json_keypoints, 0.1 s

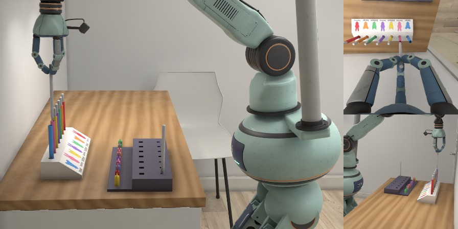R 613 109 293, 3 3 -100, 51 86 4, 3, tips 0 -8 145, 9 5 146, -9 5 146. Base. Camera 414 1594 558, -9 -96 -26, -100 9 2
{"arm": {"points": [609.6, 105.4, 413.2, 606.8, 99.4, 292.8, 618.4, 119.0, 293.7], "thumb": [0.0, -8.4, 145.4], "index": [8.7, 4.5, 146.0], "middle": [-8.7, 4.8, 145.9]}, "base": [0.0, 0.0, 0.000]}

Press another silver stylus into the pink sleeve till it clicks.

{"arm": {"points": [608.9, 105.4, 387.4, 606.1, 99.2, 267.1, 617.9, 119.2, 268.0], "thumb": [0.0, 5.7, 137.0], "index": [-11.1, -6.6, 132.4], "middle": [11.1, -4.5, 132.9]}}
